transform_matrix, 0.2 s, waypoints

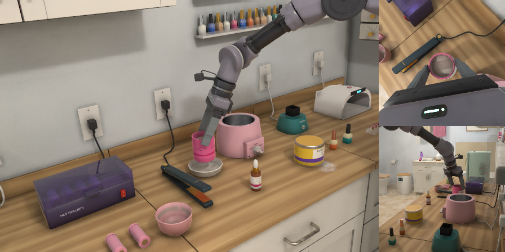R 467 -576 125, 37 -19 -91, -46 -89 0, 77. Camera 1016 261 553, -48 -80 -36, -84 54 -8
matrix: 0.812 -0.455 0.366 0.467 -0.414 -0.890 -0.189 -0.576 0.412 0.001 -0.911 0.125; gripper: 0.077

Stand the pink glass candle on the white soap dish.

matrix: 0.809 -0.461 0.366 0.467 -0.419 -0.887 -0.191 -0.576 0.413 0.001 -0.911 0.125; gripper: 0.056
